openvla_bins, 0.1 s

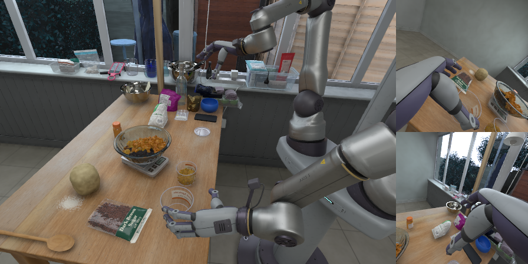R 40 -278 894, -58 62 52, -44 -78 44, 106, tips 16 -12 136, 28 115 137, 5 116 138, -18 116 134. L -23 195 593, -51 -11 86, 84 -27 46, 106, tips 17 22 130, 29 -124 132, 6 -125 133, -19 -125 128. Camera 651, 5 -83 -56

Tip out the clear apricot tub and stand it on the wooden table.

done
